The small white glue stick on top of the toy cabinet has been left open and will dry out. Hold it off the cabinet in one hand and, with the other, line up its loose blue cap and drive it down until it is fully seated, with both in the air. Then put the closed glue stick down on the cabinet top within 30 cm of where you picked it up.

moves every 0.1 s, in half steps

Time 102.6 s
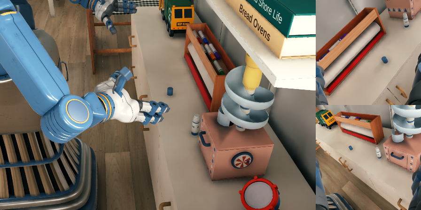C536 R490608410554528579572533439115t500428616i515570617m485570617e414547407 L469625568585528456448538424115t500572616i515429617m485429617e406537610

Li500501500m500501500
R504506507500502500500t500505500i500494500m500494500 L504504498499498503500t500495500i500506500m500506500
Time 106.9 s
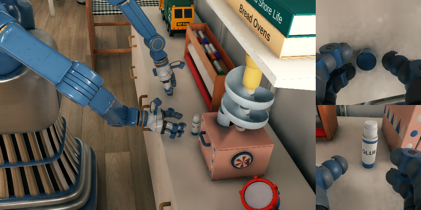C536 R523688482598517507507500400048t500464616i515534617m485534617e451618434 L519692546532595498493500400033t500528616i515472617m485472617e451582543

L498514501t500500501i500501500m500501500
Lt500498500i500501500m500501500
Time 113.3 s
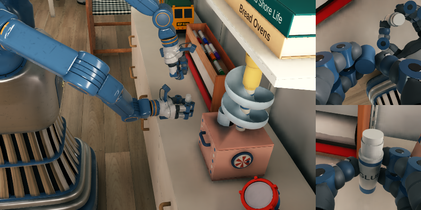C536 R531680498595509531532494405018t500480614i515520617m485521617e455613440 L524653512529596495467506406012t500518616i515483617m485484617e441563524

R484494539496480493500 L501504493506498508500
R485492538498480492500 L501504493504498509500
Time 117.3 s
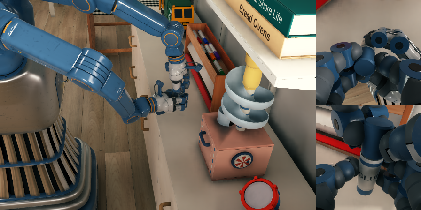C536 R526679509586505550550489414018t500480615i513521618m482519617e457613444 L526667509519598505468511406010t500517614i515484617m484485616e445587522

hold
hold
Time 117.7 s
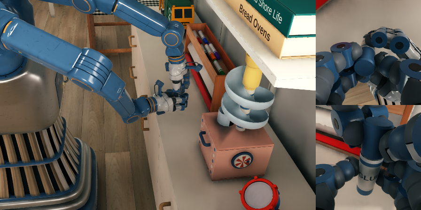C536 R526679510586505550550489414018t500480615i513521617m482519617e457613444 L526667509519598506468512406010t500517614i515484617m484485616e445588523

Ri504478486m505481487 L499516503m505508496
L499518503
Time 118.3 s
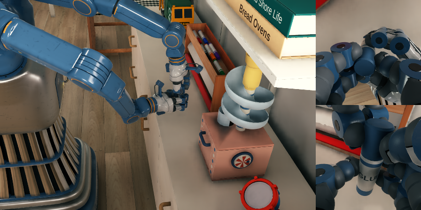C536 R527680510586505550550489414018t500480615i512522618m481519617e457613444 L527667509518598507468513406010t500516614i515484617m484485616e445590523

hold
L497506504
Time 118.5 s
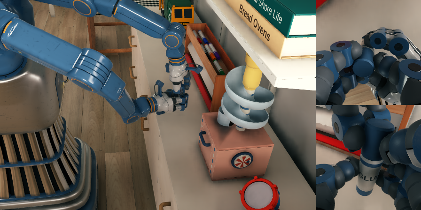C536 R526679510586505550551489414018t500480615i512522618m481519617e457613444 L527667508518598507468513406008t500515613i517484617m482485616e445590523

L495496504t500492496i497510495m504509496
L493492504
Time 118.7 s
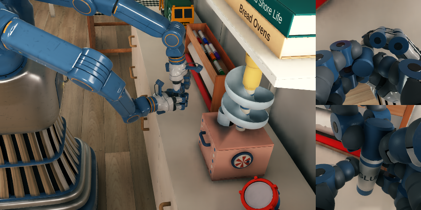C536 R527679510586505550550489414018t500480615i513522618m482519617e457613444 L526666509518598507468513406008t500515614i518484617m482485616e445588523

L495490503
L496492502501500502500
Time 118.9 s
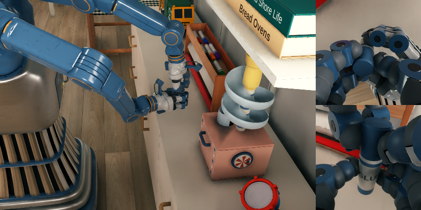C536 R527678510586504550550489414018t500480615i514521617m483520617e457613444 L526665509518598507468513406008t500515614i518484617m482485617e445586522

L496494502i495510495m505509494
Ri500481489m501481488 Lt500495498i495507497m505507496
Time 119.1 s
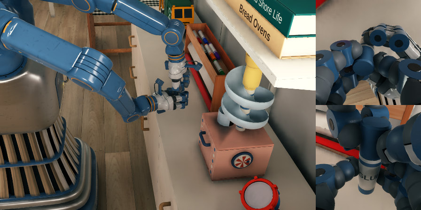C536 R527678510586504550550489414018t500480615i514521617m483520617e457612444 L526665509517598507468513406008t500515614i518484617m483485617e445586522

L498496501t500493497i494508496m505507495
Lt500492496i494509495m505508495
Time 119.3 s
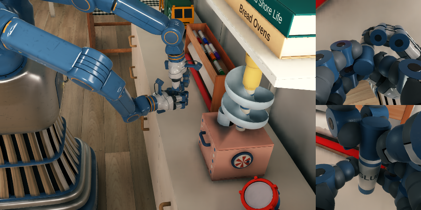C536 R527677510587504550550489414018t500480615i514521617m484520617e457612444 L526665509517598507468513406009t500516615i517484617m483485617e445586522

Lt500490494i494510494m505509494
Lt500493496i495508496m504507496
Lt500498499i498503499m501502499
Lt500501500i500499500m500499500
Ri499481489m500480488 Lt500502500i500499500m500499500
Lt500502500i500498500m501498500
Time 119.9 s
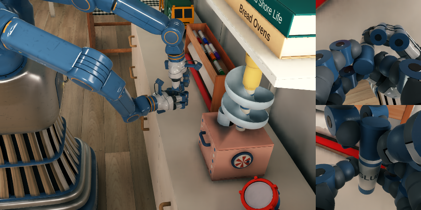C536 R527678510587504550550489414018t500480615i514521617m484520617e457612444 L526665509517598507468513406011t500517615i518483617m482484617e445586522

Lt500502500i499497500m501497500
Lt500506500i499494500m501493500
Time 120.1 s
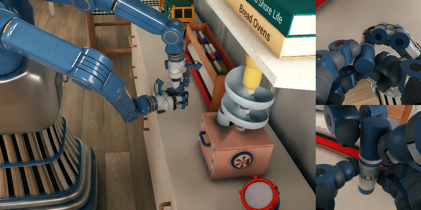C536 R527678510587504550550489414018t500480615i514521617m483520617e457612444 L525665509517598507468513406014t500519615i518482617m483483617e445586522

Lt500510500i498490499m501491500
Li498493500
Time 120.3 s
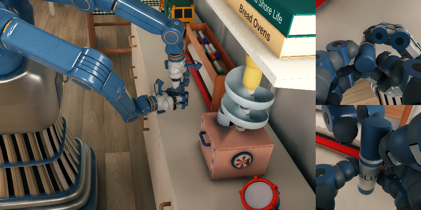C536 R527678510587504550550489414018t500480615i513521617m483520617e457612444 L525665509517598507468513406021t500522615i517479617m483480617e445586522

Lt500506500m501495500
L499496498t500502501
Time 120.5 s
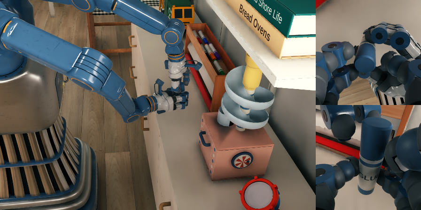C536 R527678510586504550550489414018t500480615i513521617m483520617e457612444 L525664509517598507468513406028t500526615i516475617m483476617e445586522

L497482499m501498501
R500500500 L492466502i499500500
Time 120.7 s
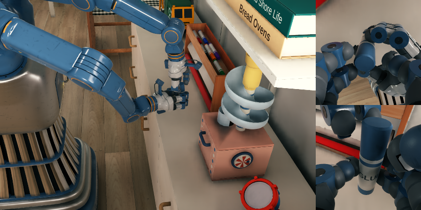C536 R527678510586504550550489414018t500480615i513521617m483520617e457613444 L525663509517598507468513406031t500528616i516474617m484475617e445584522

R502506499500500504500 L482452513
R504516500499500512500t501521485i499481489m500480488 L468446529
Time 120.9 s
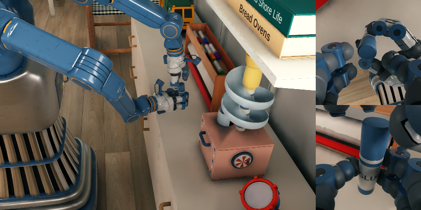C536 R527679510586505550550490414018t500480615i513521617m483520617e457613444 L524658510517598507468513406031t500528616i515474617m484474618e443577521

R511526499499500516500 L456452551
R513534498498500519500 L446466567
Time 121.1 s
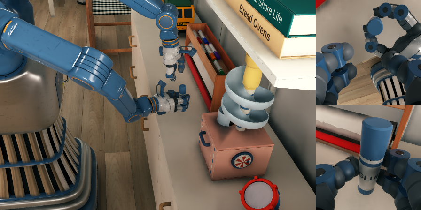C536 R528681510586510550551492414018t500480615i513521617m483520617e458613444 L519653516518598507468513406031t500528616i515474617m484474618e440566521

R508538498497500517500 L443474570
R506538499499500512500 L447478564
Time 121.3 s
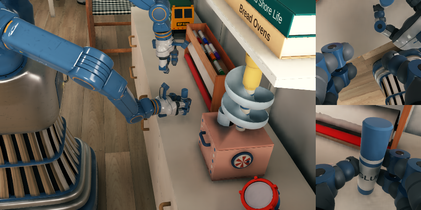C536 R529686509585517550552495414018t500480615i513521617m483520617e458613446 L513650524518598507468512406031t500528616i515474617m484474618e437556523

R502532499 L459482549
R500524500499500503500 L474488533
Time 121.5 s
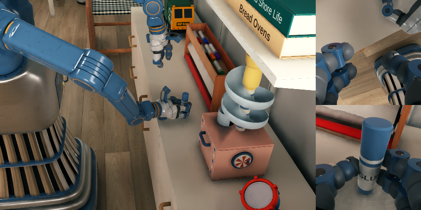C536 R530689509584518550552496414018t500480615i513521617m482520617e457616447 L509648528518598507468512406031t500527616i515474617m484474618e435550525

R500512500 L486494518
hold
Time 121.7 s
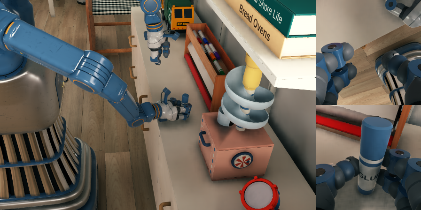C536 R530691509584519550552496414018t500480615i513521617m483520617e457617447 L506647531518598507468513406031t500527616i515474617m484474618e434548526

Rt501521485m499480487
hold
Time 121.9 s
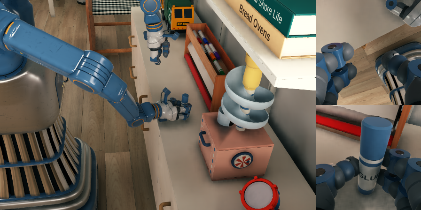C536 R530691509585519550552496414018t500480615i514521617m483520617e457617448 L506647531517598507468513406031t500527616i515474617m484474618e434548526

R500500500
hold
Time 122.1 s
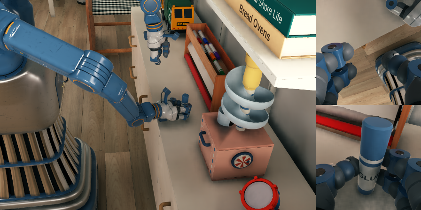C536 R530691509584519550552496414018t500480615i513521617m483520617e457616447 L506647531517598507468513406031t500527616i515474617m484474618e434548526

hold
hold
R500500500
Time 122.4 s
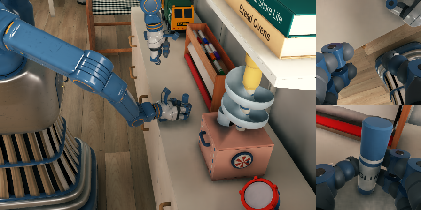C536 R530691509584519550552496414018t500480615i513521617m483520617e457616447 L506647531517598507468513406031t500527616i515474617m484474618e434548526

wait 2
Rt501521485i498481489
Rt501520486i498482490m499481488
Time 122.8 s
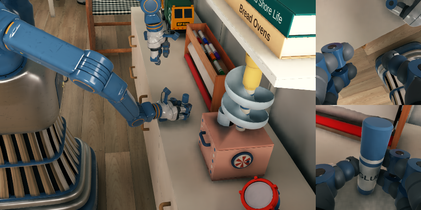C536 R530691509584519550552496414018t500480615i513521617m482520617e457616447 L506647531517598507468513406031t500527616i515474617m484474618e434548526

Rt501511494i499491496m499490495
Rt500499500i500499500m500499500
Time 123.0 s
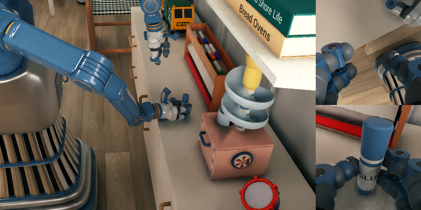C536 R530691509584519550552496414019t500480615i513522618m482520617e457616447 L506647531517598507468513406031t500527616i515474617m484474618e434548526

Ri500501500m500501500
Rt500498500m500501500
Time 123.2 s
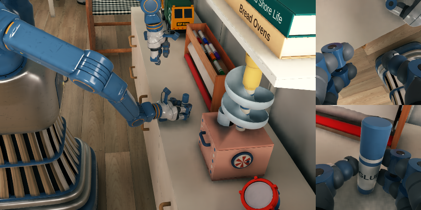C536 R530691509584519550552496414022t500478615i513523618m483521618e457616447 L506647531517598507468513406031t500527616i515474617m484474618e434548526

Rt500499499i500502499m500502499
Rt500497499i500503499m500503499
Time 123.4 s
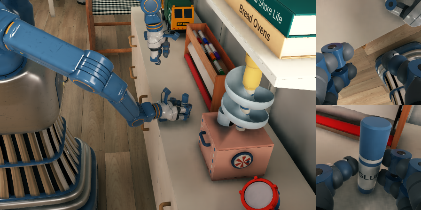C536 R530691509584519550552496414023t500477615i513523617m483522617e457616447 L506647531517598507468513406031t500527616i515474617m484474618e434548526

Rt500491500i501509499m501509499
Rt500489501i501507500m502509500
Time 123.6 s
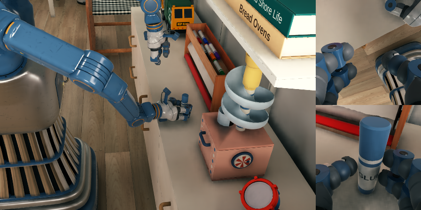C536 R530691509584519550552496414027t500475615i513525617m483524617e457616448 L506647531517598507468513406031t500527616i515474617m484474618e434548526

Rt500492501m502507501
Rt500496501i501503501
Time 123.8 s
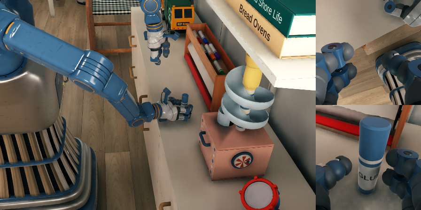C536 R530691509584519550552496414039t500468616i514530617m484530617e457616448 L506647531517598507468513406031t500527616i515474617m484474618e434548526

R491498495t500499500i501501500
R480500490
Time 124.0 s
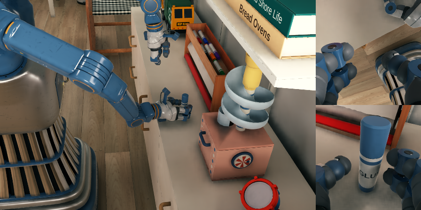C536 R529691509584519550552496414040t500468616i515530617m485531617e457616447 L506647531517598507468513406031t500527616i515474617m484474618e434548526

R468498480
R455492471
